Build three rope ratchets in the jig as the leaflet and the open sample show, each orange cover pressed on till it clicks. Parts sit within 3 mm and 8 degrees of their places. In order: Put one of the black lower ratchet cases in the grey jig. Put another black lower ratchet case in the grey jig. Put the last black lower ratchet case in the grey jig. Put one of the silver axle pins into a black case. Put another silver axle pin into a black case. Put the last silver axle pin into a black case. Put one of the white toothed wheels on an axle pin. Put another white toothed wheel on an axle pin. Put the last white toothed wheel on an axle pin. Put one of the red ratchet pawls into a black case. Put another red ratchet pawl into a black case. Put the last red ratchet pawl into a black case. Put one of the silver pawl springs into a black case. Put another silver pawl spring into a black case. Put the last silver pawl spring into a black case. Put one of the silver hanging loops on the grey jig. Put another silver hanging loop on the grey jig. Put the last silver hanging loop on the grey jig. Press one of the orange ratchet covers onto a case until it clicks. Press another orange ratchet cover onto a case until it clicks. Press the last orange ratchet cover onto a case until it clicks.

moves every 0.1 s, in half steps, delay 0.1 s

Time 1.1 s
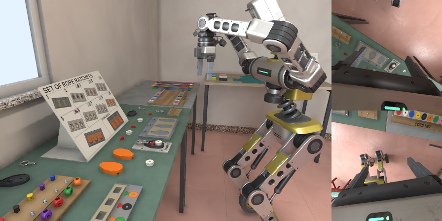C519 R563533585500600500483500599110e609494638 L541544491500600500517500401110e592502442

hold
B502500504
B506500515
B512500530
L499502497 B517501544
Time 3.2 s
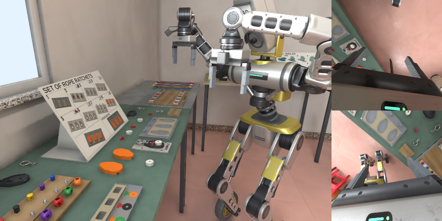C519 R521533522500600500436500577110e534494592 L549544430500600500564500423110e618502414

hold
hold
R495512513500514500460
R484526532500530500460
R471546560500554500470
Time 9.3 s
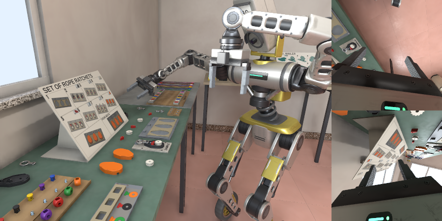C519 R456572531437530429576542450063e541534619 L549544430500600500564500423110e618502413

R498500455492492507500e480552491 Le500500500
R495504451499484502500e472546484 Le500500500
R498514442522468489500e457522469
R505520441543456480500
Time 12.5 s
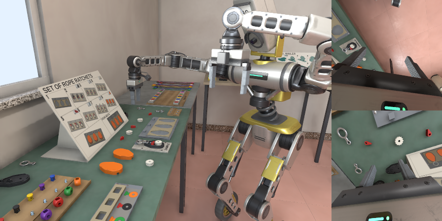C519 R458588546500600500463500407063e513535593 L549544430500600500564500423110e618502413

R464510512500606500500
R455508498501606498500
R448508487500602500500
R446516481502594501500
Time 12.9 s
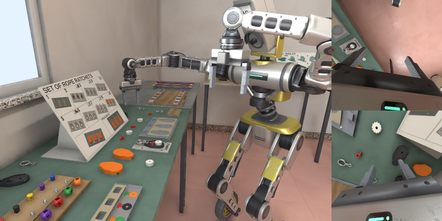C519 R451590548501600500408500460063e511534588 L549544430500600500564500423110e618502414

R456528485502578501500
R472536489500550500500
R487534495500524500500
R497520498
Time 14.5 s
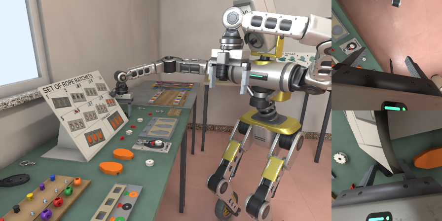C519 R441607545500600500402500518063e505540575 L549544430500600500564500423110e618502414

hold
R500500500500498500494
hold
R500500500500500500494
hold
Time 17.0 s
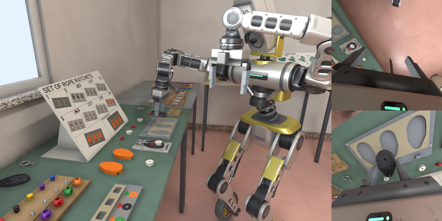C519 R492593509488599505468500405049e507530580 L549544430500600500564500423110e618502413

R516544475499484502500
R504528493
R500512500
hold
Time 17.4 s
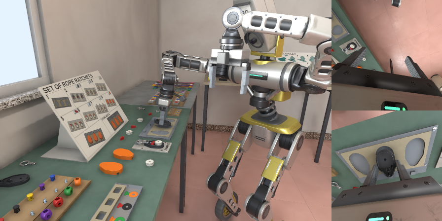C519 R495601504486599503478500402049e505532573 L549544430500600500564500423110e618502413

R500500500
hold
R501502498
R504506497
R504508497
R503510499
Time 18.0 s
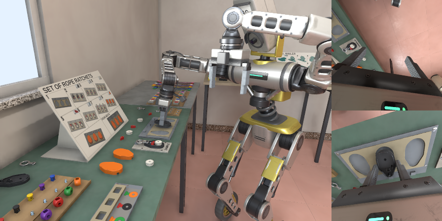C519 R496602504486599503478500402049e505532573 L549544430500600500564500423110e618502413

R504508500
R507504499499500497500
R505502498499500493500
R501504498497500489500
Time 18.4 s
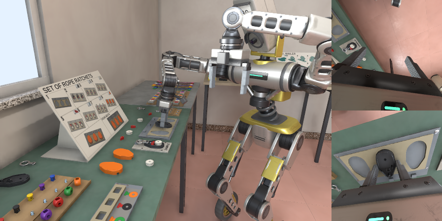C519 R497603504487599503478500402049e505533573 L549544430500600500564500423110e618502413

R500506500496500486500
R500506500496500486500
R500504500497500489500
R498504499498500492500
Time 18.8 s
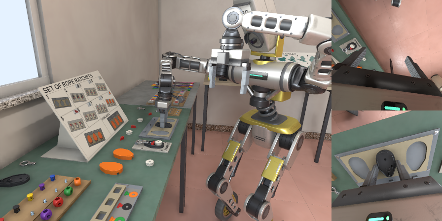C519 R497604504496600501478500402049e505534574 L549544430500600500564500423110e618502413

hold
hold
R499500502
hold
hold
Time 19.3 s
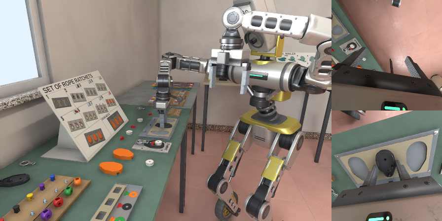C519 R496605504500600500478500402049e505534574 L549544430500600500564500423110e618502413

R500500500
R500500500500500500513
hold
hold
hold
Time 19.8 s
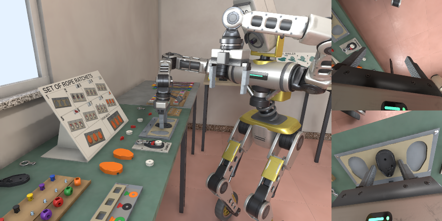C519 R496605504500600500478500402062e505534574 L549544430500600500564500423110e618502413

R500496500e500492496
R500482500
R500464500
R500448500
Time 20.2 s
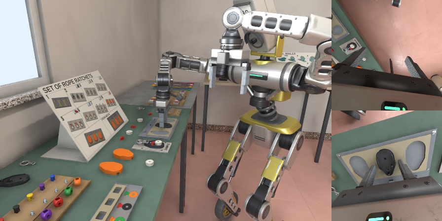C519 R496601504500600500478500402062e505532574 L549544430500600500564500423110e618502413

R500442500
R500448500
R500464500
hold
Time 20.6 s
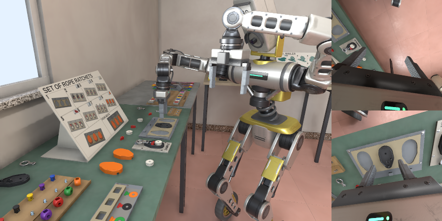C519 R496591504500600499478499402062e506530575 L549544430500600500564500423110e618502413

R500496500
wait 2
B501500501
B507500505
B517500512
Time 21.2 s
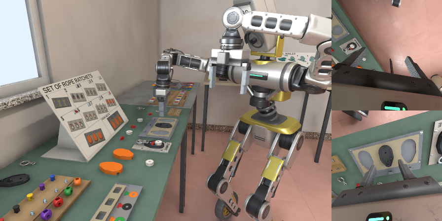C519 R496590504500600500478500402062e506529575 L549544430500600500564500423110e618502413

B528501521
R499502497 B537501528
B545501534
L501500498 B553502539
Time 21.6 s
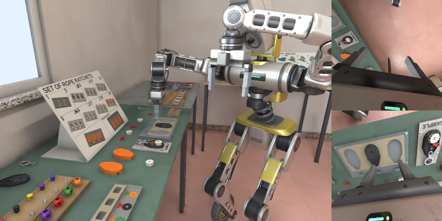C519 R490590490500600500484499401062e495529562 L546544419500600500568500427110e616502406

R499502497 B559502544
B564503548
B567503551
B569504552
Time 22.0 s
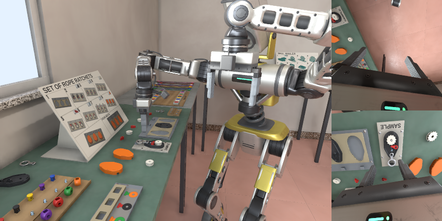C519 R477590456500600500497500400062e473529528 L542544393500600500577500436110e613502390

B570503552
B569503552
B566503550
B561503546
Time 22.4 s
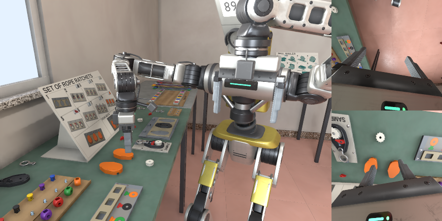C519 R467590414500600500512500401062e452529484 L541544362500600500586500449110e612502369

B555502542
B549502537
B541501531
B532501524
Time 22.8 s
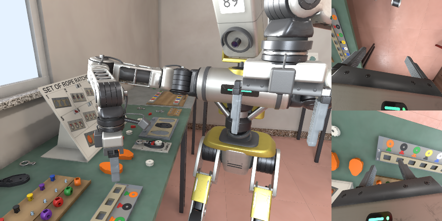C519 R464590378500600500525500403062e440529446 L544544336500600500592500460110e613502353

B523501517
R500498504500500500500 L499500502 B513500510
hold
hold
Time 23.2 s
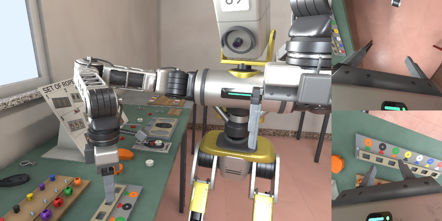C519 R464590362500600500530500405062e437529429 L547544324500600500594500466110e615502345

hold
L500500500
hold
hold
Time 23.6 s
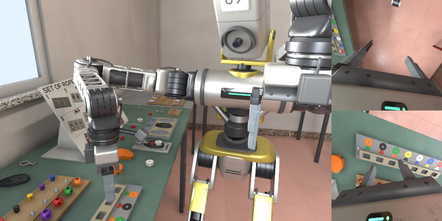C519 R464590363500600500530500405062e437529430 L547544325500600500594500466110e615502345

hold
R488500505500488500500
R474500510500470500500
R450500520500446500500
R430498527500424500500
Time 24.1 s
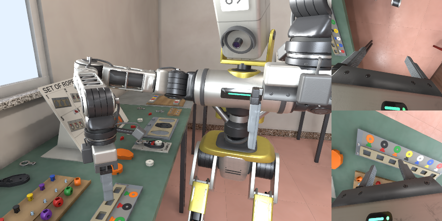C519 R462590364500600500539500408062e436530431 L547544325500600500594500465110e615502345

R417498534500410500500
R413498536500404500500
R413500536500402500500
R412498535500402500500
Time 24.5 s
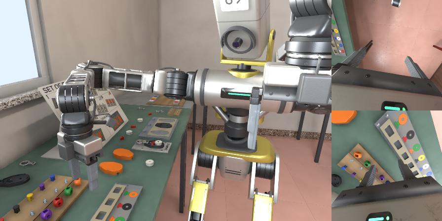C519 R445589371500600500585500448062e434534442 L547544325500600500594500465110e615502345

R412498535499400502500e500504537
R412498535499400502500
R412498535500400500500
R412500535502402501500
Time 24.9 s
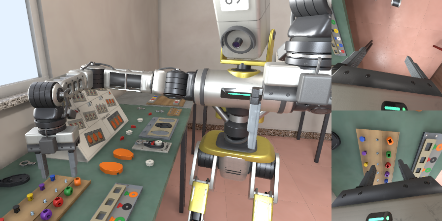C519 R424589379500600500597500525062e434536451 L547544325500600500594500465110e615502345

R412498535499402502500
R413498536499400502500
R413500536500402500500
R414502535502404501500
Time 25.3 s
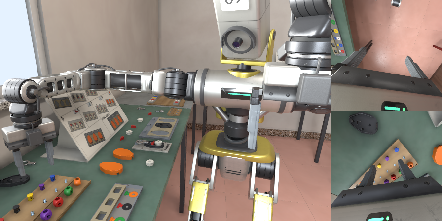C519 R407589386500600499563500577062e434537453 L547544325500600500594500465110e615502345

R418504532501406503500
R422510530499410502500
R427522528500418500500e501494473
R435534526500428500500
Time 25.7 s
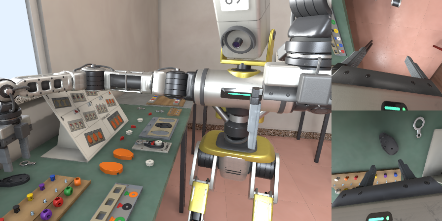C519 R390590393500600500501500600062e434538450 L547544325500600500594500466110e615502345

R459536516499452502500
R482536508501478503500
R495522502
R498508499500498500500
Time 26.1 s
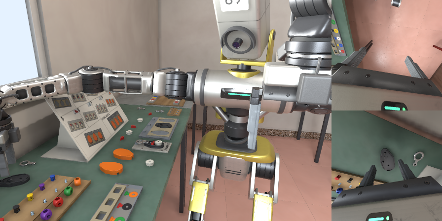C519 R380597397500600500465500594062e434538445 L547544325500600500594500466110e615502345

hold
R500500500500500500500
R503500499
R504506500
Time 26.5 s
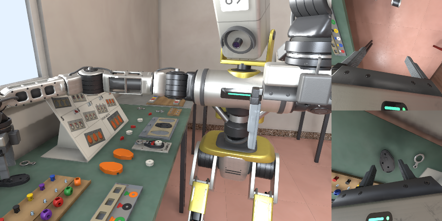C519 R380598397500600500465500594062e434539445 L547544325500600500594500466110e615502345

R505514503
R505518503
R506520501
R504522500
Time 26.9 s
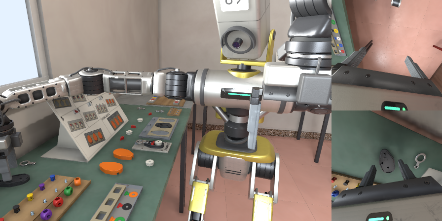C519 R381600397500600500465500594062e434539446 L547544325500600500594500465110e615502345

R502526501
R500524500
R500518500
hold
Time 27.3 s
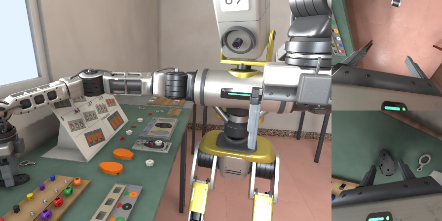C519 R382606397500600500465500594062e434541446 L547544325500600500594500465110e615502345

R500502500
hold
hold
R500500500500500500494
hold
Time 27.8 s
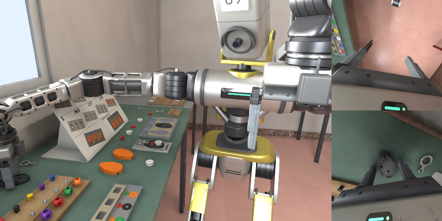C519 R382607397500600500465500594062e434541446 L547544325500600500594500466110e615502345

R500500500500500500494
hold
R500500500500500500494
hold
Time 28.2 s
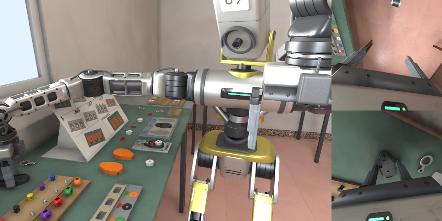C519 R382607397500600500465500594050e434541446 L547544325500600500594500466110e615502345

R500500500500500500494
hold
R500492500
R500476500
R505456498
R518438496
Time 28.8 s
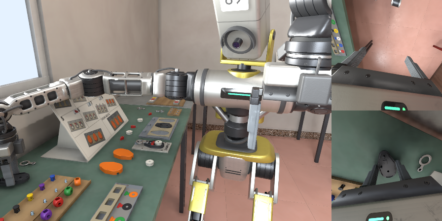C519 R382605397500600500465500594049e434540446 L546544325500600500594500466110e615502345

R546434491499498502500
R583442482498498503500
R610460479500498504500
R623476477500498504500
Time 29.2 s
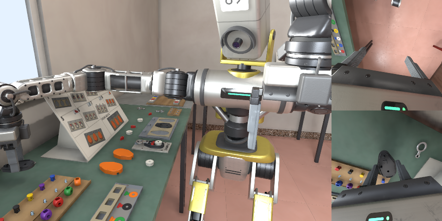C519 R392592395498600499464500593049e434539454 L547544325500600500594500466110e615502345

R626490476499498502500
R626496474497498501500
R628502475499496502500
R628504475498496503500
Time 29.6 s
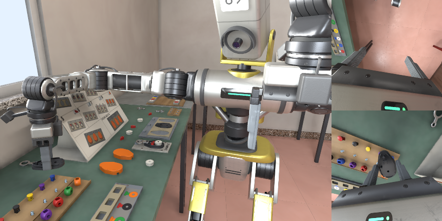C519 R417588390495600498462500593049e435540461 L547544325500600500594500466110e614502345

R628504475498498503500
R629504474499498502500e495482463
R629504474499498502500e494474444
R629504474498498503500e495468435
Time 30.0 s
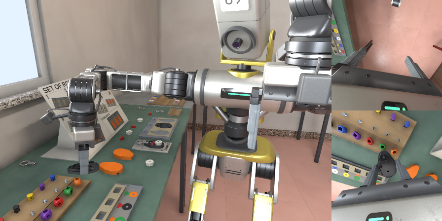C519 R444589385491600497461500592049e435539457 L547544325500600500594500465110e615502345

R626506474498496503500e498468421
R621504476499496502500
R603504480500498500500
R572502485
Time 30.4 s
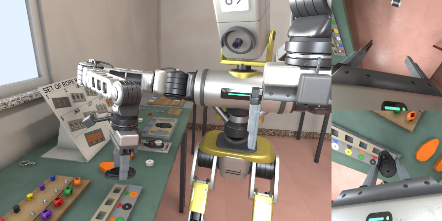C519 R471589380488599495459500591049e435532441 L547544325500600500594500466110e614502345

R541502493498500499500
R517502498
hold
hold
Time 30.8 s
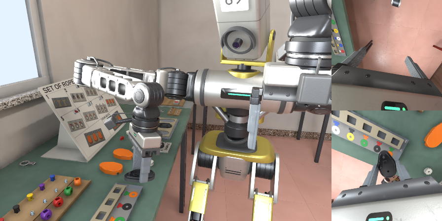C519 R481590378487599494458500591049e436530431 L547544325500600500594500465110e614502345

hold
B495500495
B483500482
B467501466
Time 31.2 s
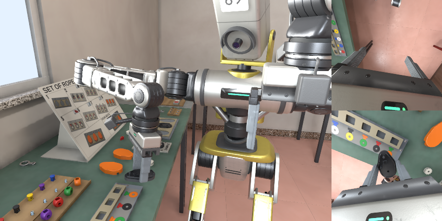C519 R481590380488599494459500591049e436530432 L546544326500600500594500465110e614502346

L499496506 B455502453
R500498504 B450502448
B454502452
B466501464
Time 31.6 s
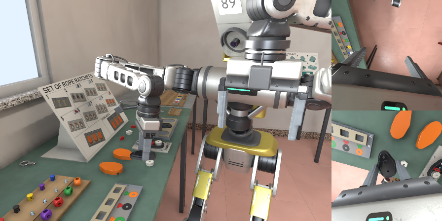C519 R481590409487599496472500596049e443530464 L538544347500600500588500452110e609502356

B484501482
B495501490
R499502493 L499504493 B495500483
R501500498 B488500467
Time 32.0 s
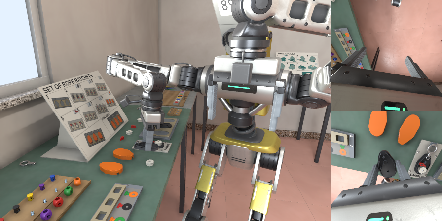C519 R482590421487599497478500598049e449530482 L535544355500600500585500447110e607502362

R500498504 L499498506 B481501451
B476501439
B473501432
R501500503 B471502428
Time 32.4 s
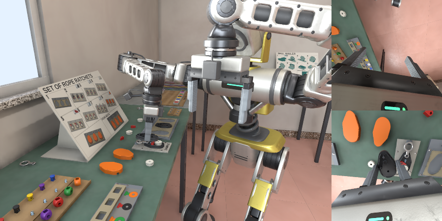C519 R482590442486599499493500600049e457530504 L524544370500600500576500435110e597502364

B471502428
B473502432
B477501440
B481501451
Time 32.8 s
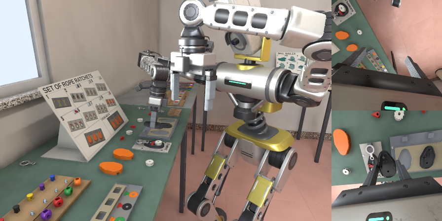C519 R487590472486599501514501599049e475530538 L514544392500600500561500421110e583502372

R499500497 B486501464
B492500479
R499500497 L499500497
L499500497
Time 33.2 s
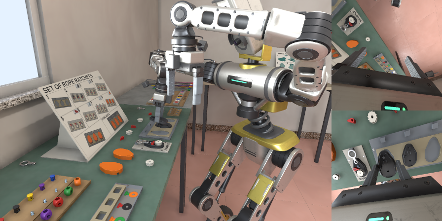C519 R491590484486599503523500597049e488530554 L510544403500600500553500415110e576502377

R499500497
hold
hold
hold
R500510500
